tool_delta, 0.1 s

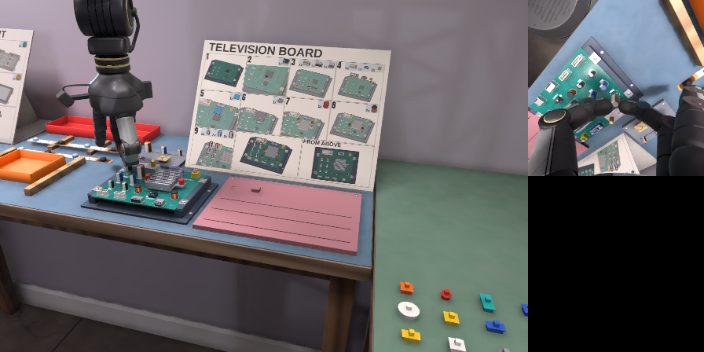R -272 327 745, 0 100 1, -50 -1 86, 9, tips 0 -18 158, 30 115 165, 0 14 160, -30 118 163. Camera 379, 1 43 90, 100 -2 0

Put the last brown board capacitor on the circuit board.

R501499504500500500498t500501499i500505495m500499499r500500500
